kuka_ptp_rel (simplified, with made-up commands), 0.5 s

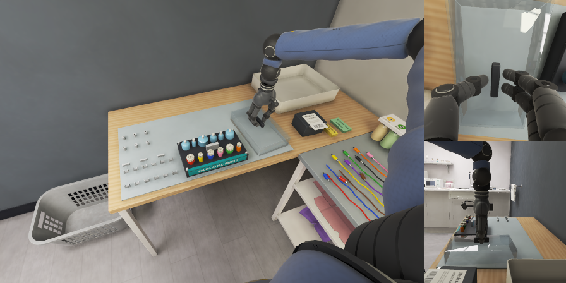R joints 100 60 -118 91 -71 4 30, 757 -550 89, 0 0 -100, -2 100 0, 25, tips 0 -24 177, 15 23 178, -15 23 178. Torso joints 702. Camera 130 -39 758, 63 -26 -73, -38 -93 0

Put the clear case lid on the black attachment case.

GRIP(0.0)
SET_thumb({thumb_x 0.0, thumb_y 8.7, thumb_z 0.0})
SET_index({index_x 0.0, index_y -8.8, index_z 0.1})
SET_middle({middle_x 0.0, middle_y -10.5, middle_z 0.1})
